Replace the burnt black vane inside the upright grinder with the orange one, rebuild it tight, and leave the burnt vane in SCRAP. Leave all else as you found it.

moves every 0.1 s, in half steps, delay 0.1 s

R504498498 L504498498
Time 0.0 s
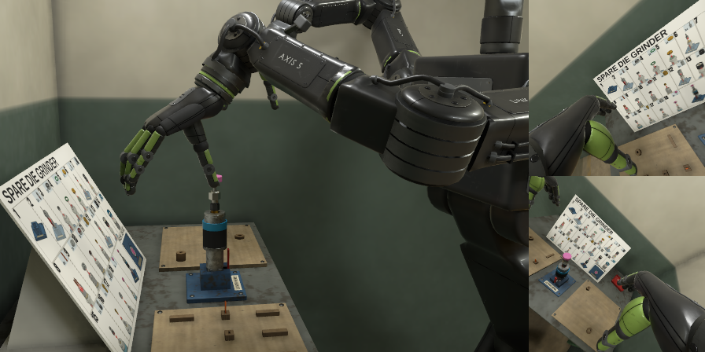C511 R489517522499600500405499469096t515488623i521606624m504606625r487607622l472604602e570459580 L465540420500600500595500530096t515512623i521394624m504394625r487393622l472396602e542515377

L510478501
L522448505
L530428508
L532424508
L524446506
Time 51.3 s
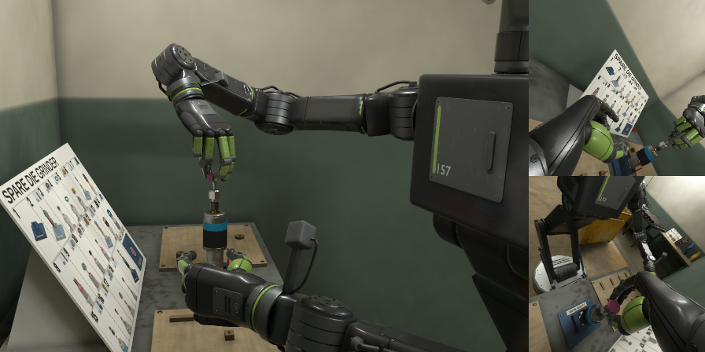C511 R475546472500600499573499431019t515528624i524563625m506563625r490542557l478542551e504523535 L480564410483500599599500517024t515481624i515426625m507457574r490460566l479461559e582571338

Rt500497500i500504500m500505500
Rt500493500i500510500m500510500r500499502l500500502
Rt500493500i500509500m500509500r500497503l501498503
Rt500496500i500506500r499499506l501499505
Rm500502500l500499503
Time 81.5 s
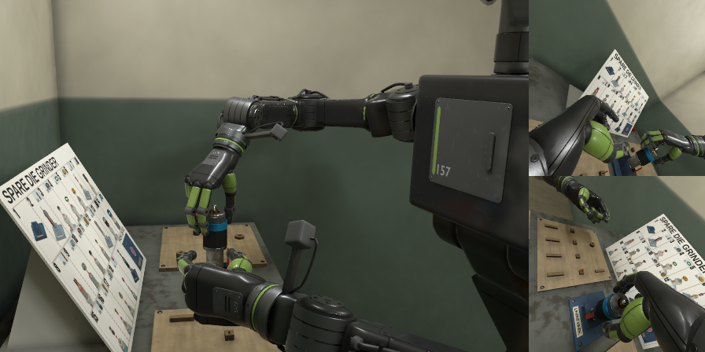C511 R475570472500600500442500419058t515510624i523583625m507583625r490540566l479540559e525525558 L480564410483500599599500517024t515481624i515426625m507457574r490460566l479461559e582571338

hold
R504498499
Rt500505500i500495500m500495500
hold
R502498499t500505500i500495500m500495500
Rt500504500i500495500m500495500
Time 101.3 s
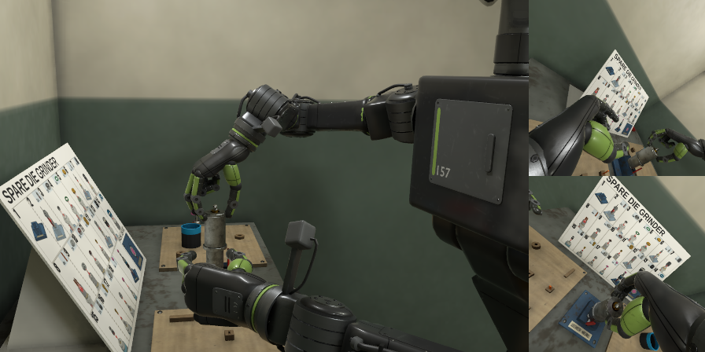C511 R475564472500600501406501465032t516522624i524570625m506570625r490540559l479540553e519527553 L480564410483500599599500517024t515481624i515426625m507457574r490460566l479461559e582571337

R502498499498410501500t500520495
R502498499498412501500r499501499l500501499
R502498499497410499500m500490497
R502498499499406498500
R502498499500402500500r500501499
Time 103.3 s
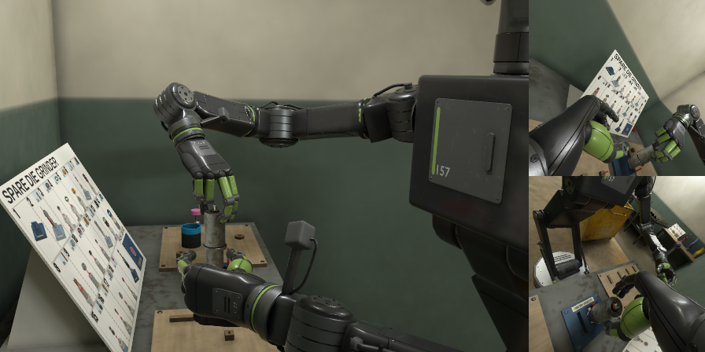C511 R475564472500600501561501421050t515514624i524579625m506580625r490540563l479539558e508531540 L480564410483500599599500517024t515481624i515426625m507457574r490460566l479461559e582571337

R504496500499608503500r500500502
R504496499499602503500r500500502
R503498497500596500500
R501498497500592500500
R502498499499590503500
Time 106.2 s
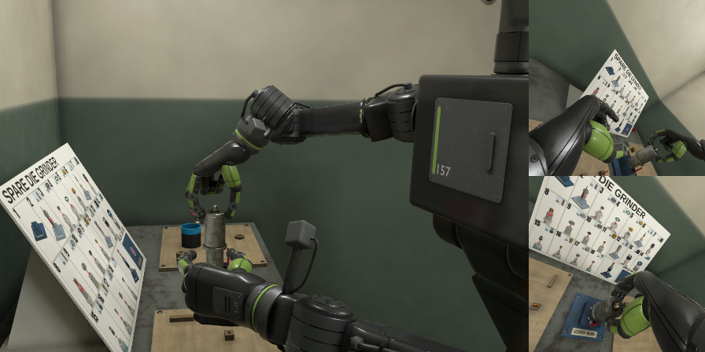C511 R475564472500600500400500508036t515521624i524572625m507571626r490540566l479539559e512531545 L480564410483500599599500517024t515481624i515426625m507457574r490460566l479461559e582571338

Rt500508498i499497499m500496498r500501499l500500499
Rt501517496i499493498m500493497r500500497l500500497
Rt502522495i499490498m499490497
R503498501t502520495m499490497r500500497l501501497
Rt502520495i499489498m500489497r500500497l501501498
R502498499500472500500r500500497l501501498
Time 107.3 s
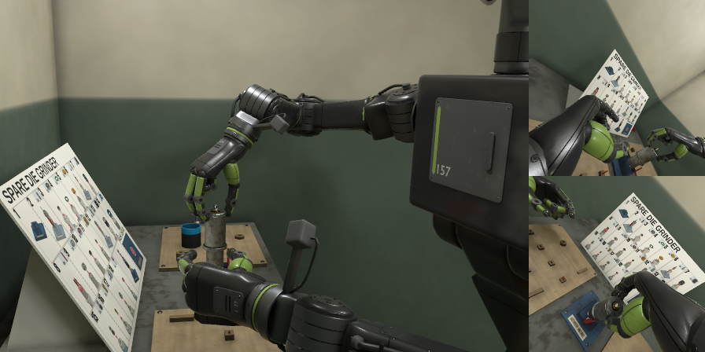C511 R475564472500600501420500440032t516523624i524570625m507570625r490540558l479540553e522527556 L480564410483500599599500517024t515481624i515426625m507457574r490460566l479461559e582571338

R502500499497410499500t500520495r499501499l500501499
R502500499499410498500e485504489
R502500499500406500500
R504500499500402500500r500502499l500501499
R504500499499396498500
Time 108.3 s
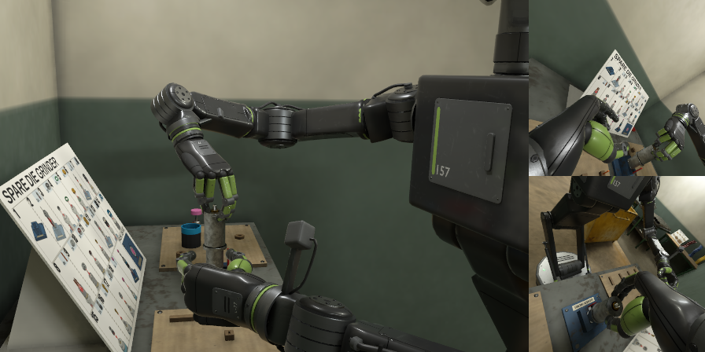C511 R475564472500600499575500433033t516522624i524570625m507570626r490543556l478542551e506532537 L480564410483500599599500517024t515481624i515426625m507457574r490460566l479461559e582571337

Rt500496500i500504500m500504500
Rt500493500i500508500m500509500r500499502l500499501
Rt500493500m500509500r500498503l500498504
R502498499500500500500t499496500m500505500r500498507l501497504
Rl501499505
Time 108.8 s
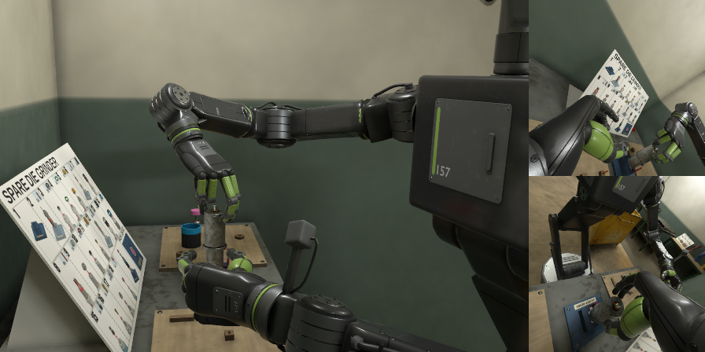C511 R475564472500600500576500435050t516514624i524579625m507579626r490541558l478540553e505532536 L480564410483500599599500517024t515481624i515426625m507457574r490460566l479461559e582571337

R504498499500520500500r500500503
R504498499501564502500t500501500r500500502l500500503
R503498501501598502500r500500502
R503496501501608502500r500500502l500500502
R503496501500608500500r500500502e559476567
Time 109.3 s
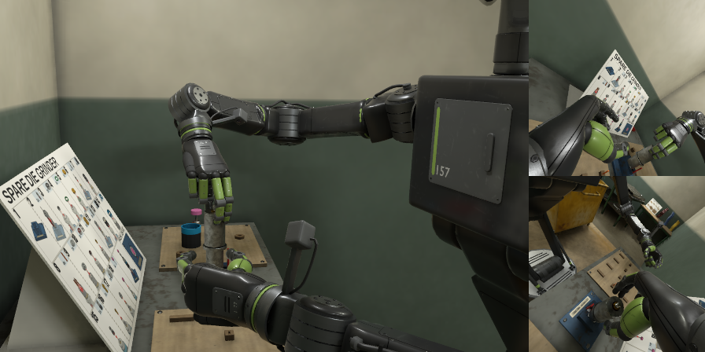C511 R475564472500600501532501405050t515514624i524579625m507580626r490541564l478539558e512531545 L480564410483500599599500517024t515481624i515426625m507457574r490460566l479461559e582571337

R502498499498602501500
R501498497499598503500
R503498497501592502500
R503496497501588502500
R504496499501588502500
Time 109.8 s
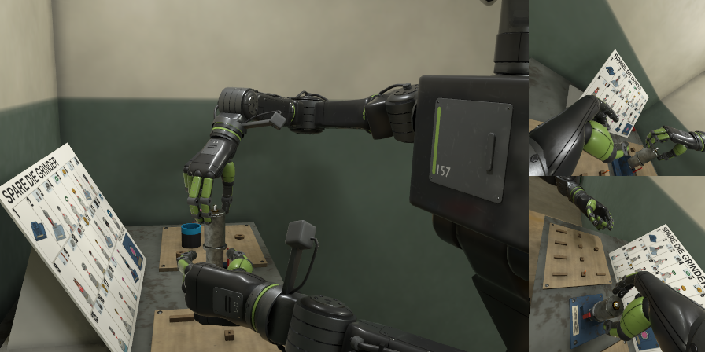C511 R475564472500600501443501418050t515514624i524579625m507580626r490541566l478539559e524526557 L480564410483500599599500517024t515481624i515426625m507457574r490460566l479461559e582571338

R504498499500590500500
R501498497500594500500
R501498497501602502500
R501496497501594502500
R502496499503554501500
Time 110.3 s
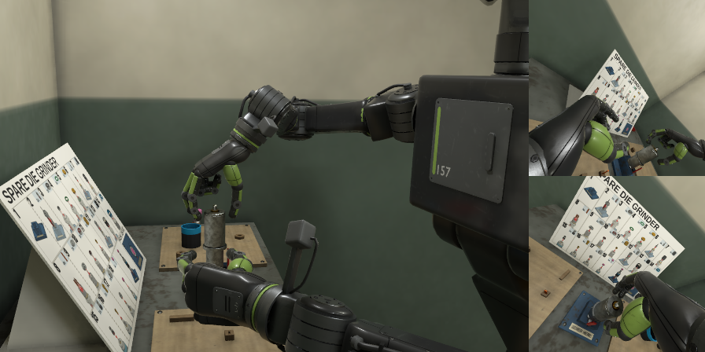C511 R475564472500600499400500493050t515514624i524579625m507580626r490541566l478539559e517529550 L480564410483500599599500517024t515481624i515426625m507457574r490460566l479461559e582571338

hold
R504498500502502499500
Rt500505500i500495500m500494500
hold
Rt500505500i500495500m500494500
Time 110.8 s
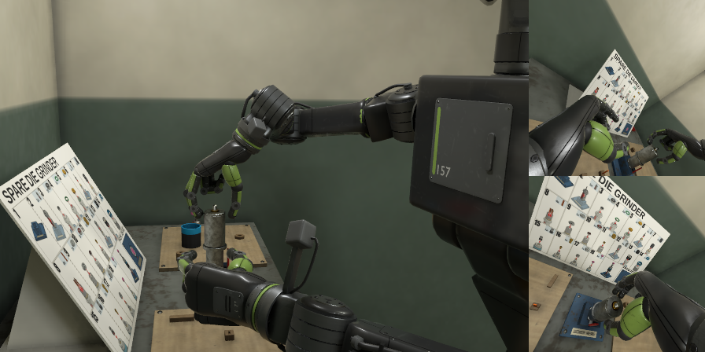C511 R475564472500600500400500508045t515517624i524577625m507576626r490541566l478539559e512531545 L480564410483500599599500517024t515481624i515426625m507457574r490460566l479461559e582571337

Rt500504500i500495500m500494500
Rt500504500i500495500m500494500
Rt500504500i500495500m500499500
Rt500499500i500494500
Rt500506499i500497499m499495498
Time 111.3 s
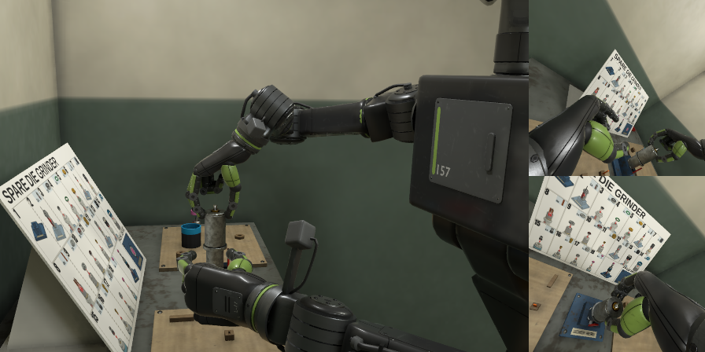C511 R475564472500600500400500508035t515521625i524571626m507571626r490541566l478539559e512531545 L480564410483500599599500517024t515481624i515426625m507457574r490460566l479461559e582571337

Rt501514497i499494498m499491497r500500497l501500498
Ri499496498
Rt501515497i499494499r500500497l501501497
Rm500492498r500500497
R502498499500488500500i499493499l500500498
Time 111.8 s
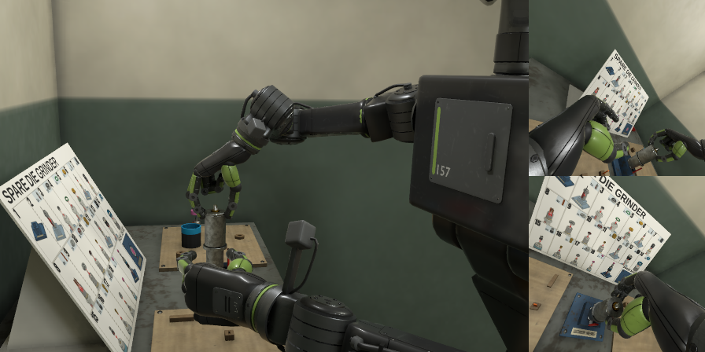C511 R475564472500600500400500508032t515522624i524570625m506570625r490541563l479540556e512531545 L480564410483500599599500517024t515481624i515426625m507457574r490460566l479461559e582571337

R502498499500446500500r500500497l500500498
R504498500499410498500l500500498
R505498502497400499500t500516496i499493498r500501497l500501498
R503498501497404499500t500519496i499491498m500490497l500501498
R502498499498410501500t500521494i499490497m500489496r500501497l500501498
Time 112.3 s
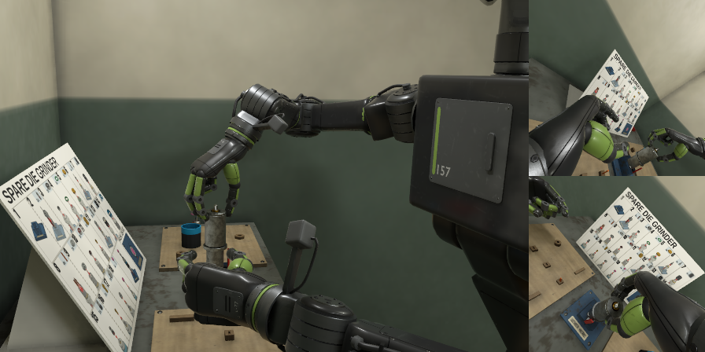C511 R475564472500600501416501446032t516522624i524570625m506569625r490541559l478541553e521528555 L480564410483500599599500517024t515481624i515426625m507457574r490460566l479461559e582571337

R502498499498410501500l500501498
R502498499497410499500r500501498
R502498499497408499500t500520495
R502498499499406498500e459512462
R502498499499398498500
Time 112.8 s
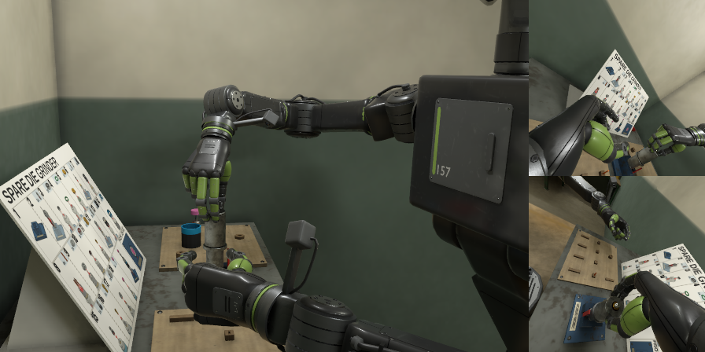C511 R475564472500600500487500401031t516523624i524569625m506569625r490542556l478542551e522528555 L480564410483500599599500517024t515481624i515426625m507457574r490460566l479461559e582571337

R502498499498392501500
R502498499498390501500
R504498499500398500500t499515497i499493499m500492498
R504498499500436500500t500505499i500497499m500497499
R504498499502476499500t500499500i500501500m500501500
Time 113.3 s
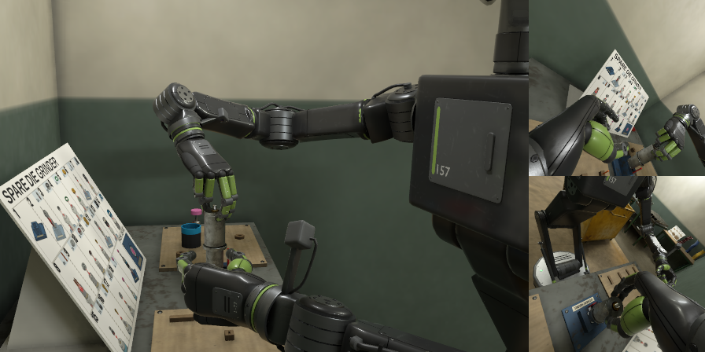C511 R475564472500600499573499432032t516522624i524570625m506569625r490542556l478542551e507533538 L480564410483500599599500517024t515481624i515426625m507457574r490460566l479461559e582571338

Rt500497500i500503500m500503500
R503498501t500496500i500505500m500505500
Rt499492500i500509500m500510500r500500503l501498502
Rt499494500i500507500m500508500r500499503l500499503
Rt499497500m501504500r500498507l500498506
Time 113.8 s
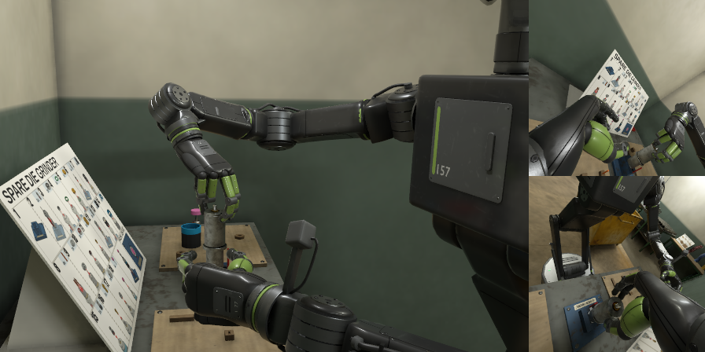C511 R475564472500600500576500435047t515515624i524577625m506578626r490542557l479541552e505533535 L480564410483500599599500517024t515481624i515426625m507457574r490460566l479461559e582571337

Rr500500504l500499504
Rr500499503
R502498499500508500500r500500502l500500502
R502498499501548502500e525492540
R504498500501588502500r500500502
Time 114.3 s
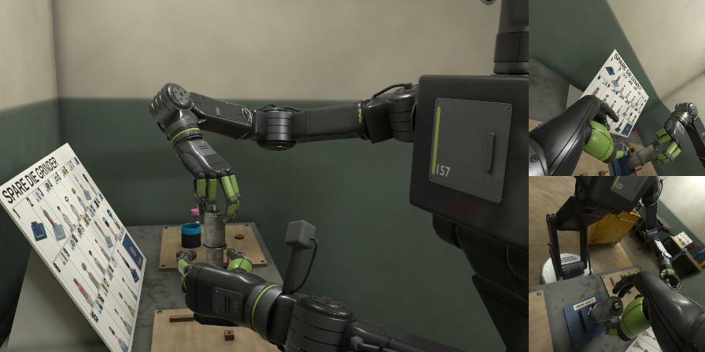C511 R475564472500600500571500430051t515514624i524579625m507580626r490541563l478540558e505533535 L480564410483500599599500517024t515481624i515426625m507457574r490460566l479461559e582571337

R505498502501606502500r500500502l501500501
R503498501501610502500
R502496499498604501500
R503496497498598501500l500500501
R503498497501594502500
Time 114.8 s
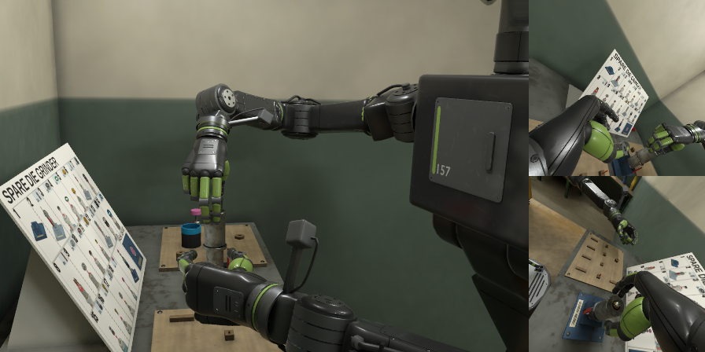C511 R475564472501600501482501402051t515514624i524579625m507580626r490541566l479540559e520529554 L480564410483500599599500517024t515481624i515426625m507457574r490460566l479461559e582571338

R503496497501590502500
R504496499499590503500
R502496499499590503500
R501498497501592502500
R501498497502598499500
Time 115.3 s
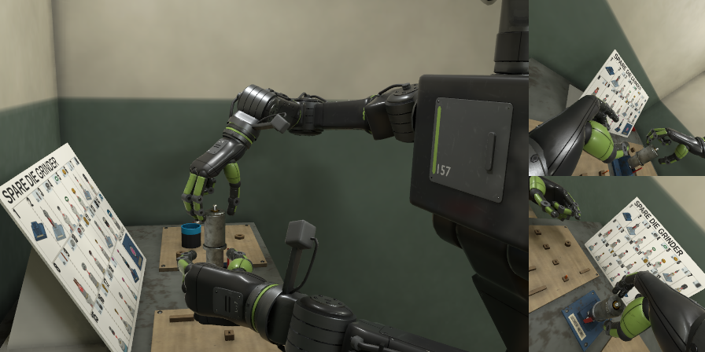C511 R475564472500600500413500450051t515514624i524579625m507580626r490541566l479539560e524527557 L480564410483500599599500517024t515481624i515426625m507457574r490460566l479461559e582571338

R501496497502602499500
R502496499501572502500
R504498499503528501500
R504498500502506499500
hold
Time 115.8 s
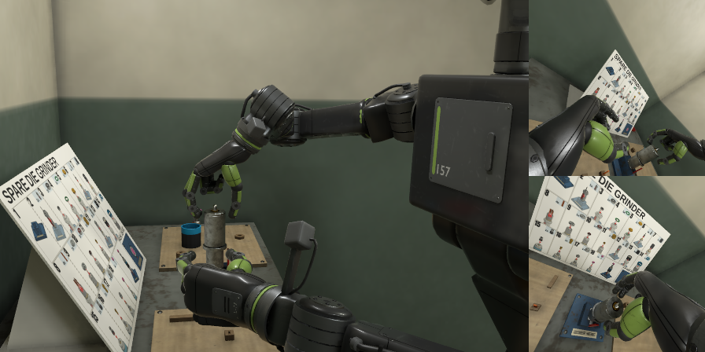C511 R475564472500600500400500508051t515514624i524579625m507580626r490541566l479539560e512532545 L480564410483500599599500517024t515481624i515426625m507457574r490460566l479461559e582571338

Rt500504500i499497500m500496500
Rt500505500i499495500m500495500
Rt500505500m500494500
Rt500504500i500495500m500494500
Rt500504500i500496500m500494500
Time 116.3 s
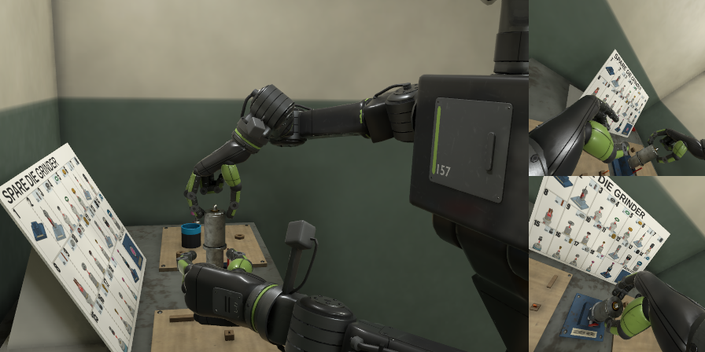C511 R475564472500600500400500508041t515519624i523575625m507574626r490541566l479539560e512532544 L480564410483500599599500517024t515481624i515426625m507457574r490460566l479461559e582571338

Rt500504500i500496500m500494500
Rt500504500i500496500m500499499
Rt500499500i500496500
Rt500503499i500499500m500497499
Rt501511498i500496499m499492498r500500499l500500498
Rt501517497i499494499m499490498r500500497
Rt501516497l501500497
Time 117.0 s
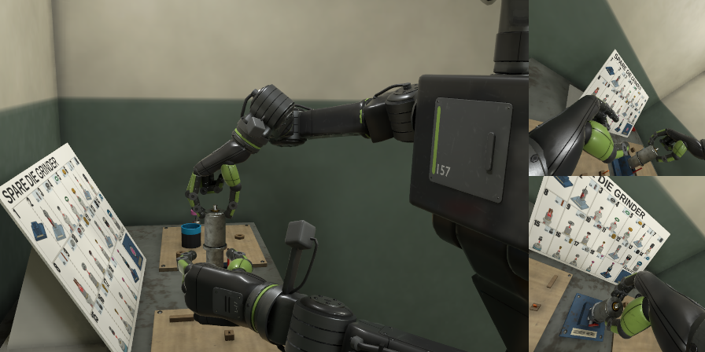C511 R475564472500600500400500508034t515521624i524570625m507570625r490541565l479539559e512532544 L480564410483500599599500517024t515481624i515426625m507457574r490460566l479461559e582571338

R504498499500496500500i499494499r500500497
R502500499500462500500i499493498r499500497l501501498e524482533
R503500501499420498500l500500498
R505498502499402498500t500518496i500493498m500490497r500500497l500500498
R503500501498400501500t500520495i499492498m500489496l500500498
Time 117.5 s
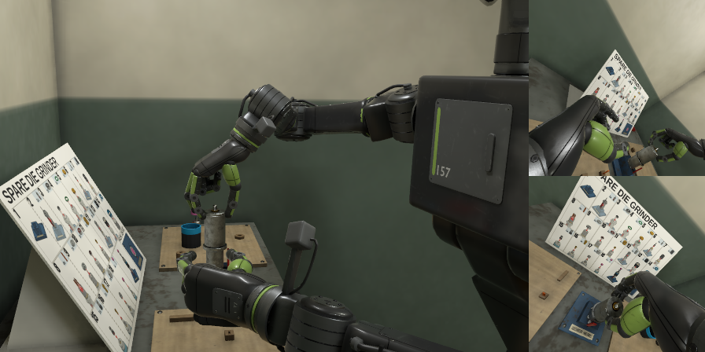C511 R475564472501600500402501478032t516522624i523569625m506570626r490541561l479540555e517529551 L480564410483500599599500517024t515481624i515426625m507457574r490460566l479461559e582571337

R502500499498404501500t500522494i499490498m500488496r500501497l500501498
R502498499497410499500l500501498
R503498501497412499500r500501498l500501498
R503500501498408501500r500501498
R502500499500406500500
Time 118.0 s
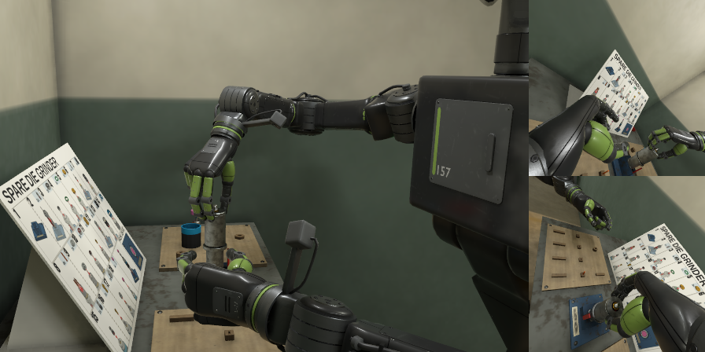C511 R475564472500600500456500410032t516523624i523569625m506569625r490541557l478541552e524527557 L480564410483500599599500517024t515481624i515426625m507457574r490460566l479461559e582571337

R502500499499400498500
R502500499499394498500
R502500499500390500500e437512424
R502498499500390500500t499519495i499491498m500489497r499501500
R504498499500422500500t499509498i500496499m500495499r500501500
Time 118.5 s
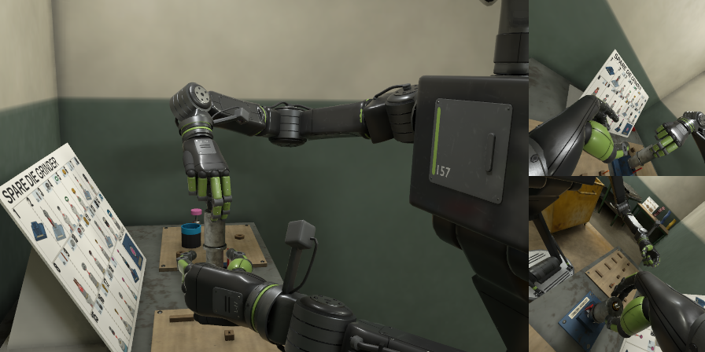C511 R475564472500600500549500413032t516523624i523569625m506570625r490542556l478541551e511532543 L480564410483500599599500517024t515481624i515426625m507457574r490460566l479461559e582571337

R504498499502468499500t500499500i500501500m500501500r500499500
R503498501503492501500t500498500i500503500m500503500r500499500
Rt500496500i500505500m500504500
Rt499492500i500509500m500509499r500499502l500499502
Rt499493500i500507500r500499506l500499503
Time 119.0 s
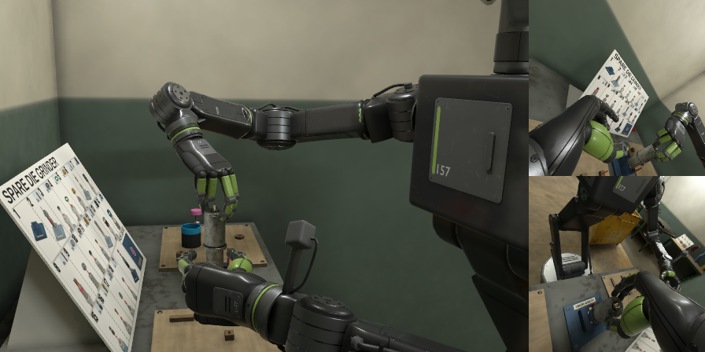C511 R475564472500600500576500435038t516520624i524573625m506573626r490542556l478541551e505532535 L480564410483500599599500517024t515481624i515426625m507457574r490460566l479461559e582571337

Rt499497500i500504500m500505500
R504498499500502500500m500501500l501499505
R504498500500534500500r500500502
R503498501503578501500r500500502l501499504
R503498501503604501500r500500502l500500502
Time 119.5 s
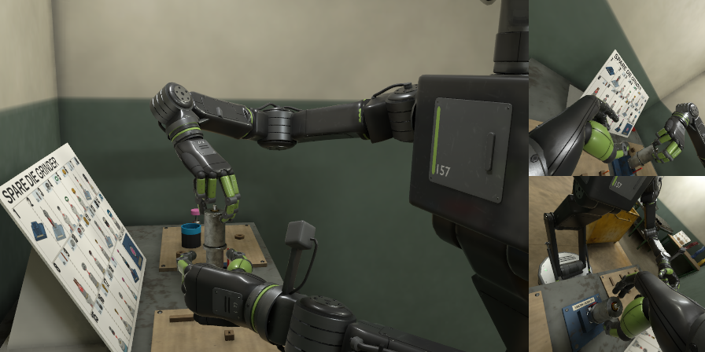C511 R475564472500600500569500427050t515514624i524579625m506580625r490541562l479539557e507533537 L480564410483500599599500517024t515481624i515426625m507457574r490460566l479461559e582571338

R503498501501610502500r500500502e560480575
R503498501499606503500r500500502
R504496499499600503500
R503496497498594501500
R503498497498590501500
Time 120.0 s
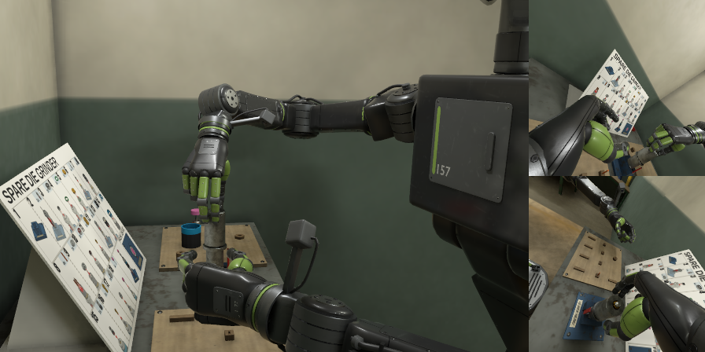C511 R475564472500600501478501403050t515514624i524579625m506580625r490540566l478539559e522528555 L480564410483500599599500517024t515481624i515426625m507457574r490460566l479461559e582571338

R504498499501590502500
R502496499501590502500
R501496497501590502500
R501498497500594500500
R501498497500604500500
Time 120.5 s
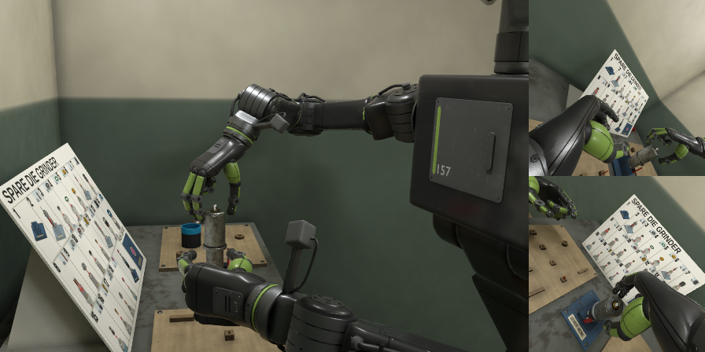C511 R475564472500600500412500453050t515514624i524579625m506580625r490540566l478539559e522528555 L480564410483500599599500517024t515481624i515426625m507457574r490460566l479461559e582571338

R501496497503584501500
R504496499503540501500
hold
R505498502502502499500
Rt500505500i500495500m500495500
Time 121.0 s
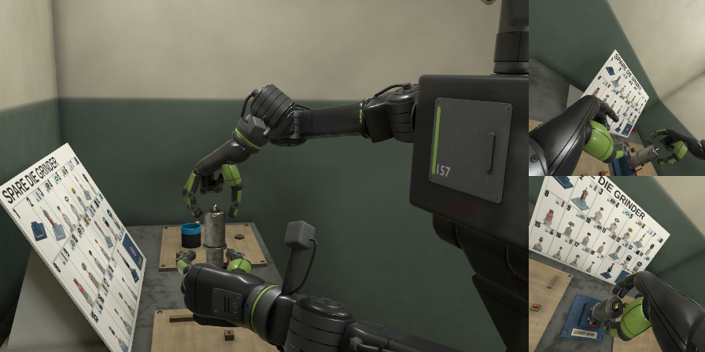C511 R475564472500600499400500508050t515514624i524579625m506580625r490540566l478539559e512532545 L480564410483500599599500517024t515481624i515426625m507457574r490460566l479461559e582571338

hold
Rt500505500i500495500m501495500
R501498497t500504500i500495500m501495500
Rt500504500i500495500m500495500
Rt500504500i500495500m500495500
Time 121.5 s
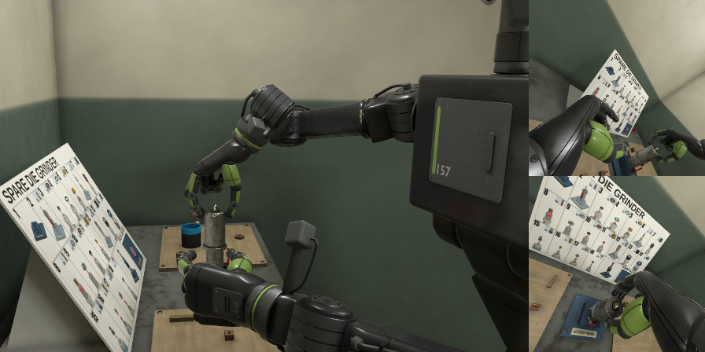C511 R475564472500600500400500508038t515520624i524573625m507573625r490540566l478539559e512532544 L480564410483500599599500517024t515481624i515426625m507457574r490460566l479461559e582571338

Rt500499500i500499500m500498500
Rt500508499i499496499m500497499r500500499
Rt501516496i499493498m500494497r500500497l501500497
Rt502523494i499490497m499491496
Rr500500497
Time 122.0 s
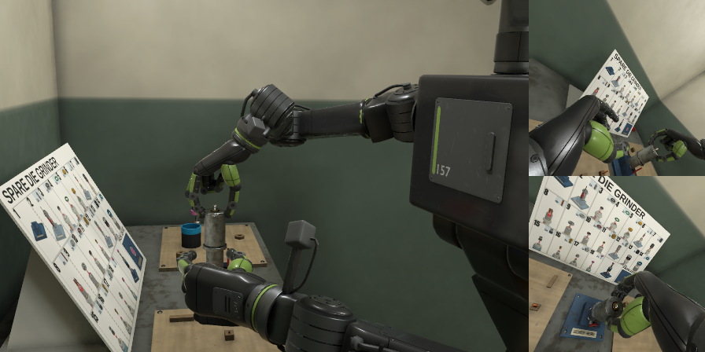C511 R475564472500600500400500508033t515522624i524570625m507570625r490540564l479539558e512532544 L480564410483500599599500517024t515481624i515426625m507457574r490460566l479461559e582571338

Ri499488497m499489497r500500497l500500498
R502498499500474500500l500500498
R502498499500430500500r500500497l500501498
R504498500499404498500
R503498503497400499500m500491497r500501497l500501498
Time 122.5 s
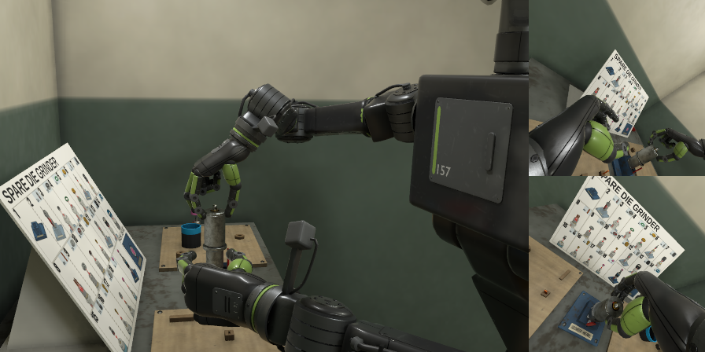C511 R475564472500600501403501474032t516522624i524570625m506569625r490540560l479540554e516531550 L480564410483500599599500517024t515481624i515426625m507457574r490460566l479461559e582571338

R503498501497404499500
R502498499498408501500
R502498499498410501500t500521494r500501498l500501498
R502498499497410499500e484504487
R502498499499408498500
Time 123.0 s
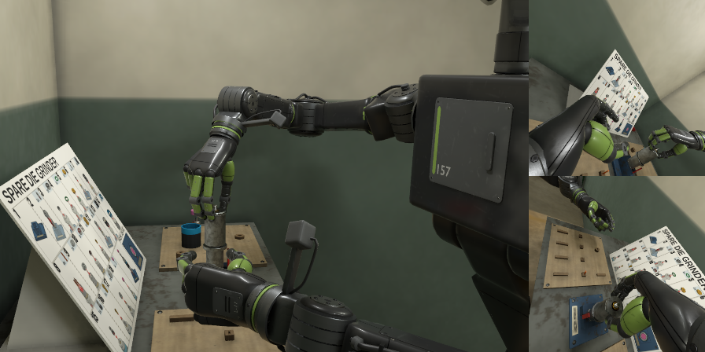C511 R475564472500600501459500409032t516523624i524570625m506569625r490542557l478541552e524528557 L480564410483500599599500517024t515481624i515426625m507457574r490460566l479461559e582571338

R502498499500402500500r499502499
R504498499500396500500
R504498499499390498500t500519496i498489498m501492498
R502498499499390498500t500521494m500491497
R502498499500410500500t500512498i499493499m500495499e453502431
